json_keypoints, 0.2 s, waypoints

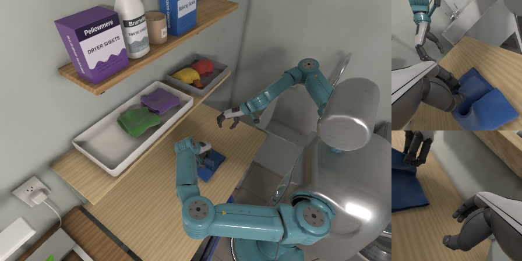R 508 -145 962, 14 7 -99, 87 46 15, 42, tips 15 18 124, 21 75 125, 4 76 125. L 500 84 946, 0 -5 -100, 5 100 -5, 0, tips 17 -42 122, 22 -57 124, 4 -56 124. Base. Camera 229 590 1787, 36 -56 -75, -82 -57 3
{"right": {"points": [492.2, -153.7, 1081.0, 481.2, -159.4, 957.7, 535.8, -130.6, 967.3], "thumb": [15.4, 18.1, 124.0], "index": [21.1, 75.2, 125.2], "middle": [4.1, 76.0, 125.3]}, "left": {"points": [500.4, 90.3, 1066.3, 500.6, 93.9, 945.9, 499.5, 74.0, 947.0], "thumb": [17.1, -41.9, 121.9], "index": [22.3, -56.9, 124.4], "middle": [3.9, -56.3, 123.7]}, "base": [0.0, 0.0, 0.000]}

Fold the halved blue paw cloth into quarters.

{"right": {"points": [492.3, -153.9, 1081.0, 481.2, -159.5, 957.6, 535.9, -130.6, 967.3], "thumb": [15.6, 17.9, 124.0], "index": [21.1, 75.4, 125.2], "middle": [4.1, 75.7, 124.8]}, "left": {"points": [500.1, 71.1, 1065.4, 500.7, 80.1, 945.4, 499.5, 60.2, 945.5], "thumb": [18.0, -60.1, 113.6], "index": [20.5, -42.8, 118.5], "middle": [4.3, -51.0, 121.2]}}
